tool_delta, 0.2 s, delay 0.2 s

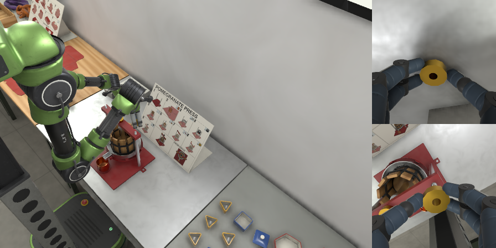R -159 944 831, 7 100 -5, 34 -7 -94, 22, tips 0 -20 144, 12 19 146, -12 21 146. L -317 1272 1267, 19 98 0, -36 7 93, 28, tips 0 24 146, 12 -20 147, -12 -21 147. Base. Camera 1291, 5 75 66, 100 -6 0

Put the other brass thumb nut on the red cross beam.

R493503533499495507485t500526488i500477490m500473487 L497498480500500500485t500486496i500512496m500510497 B500500500
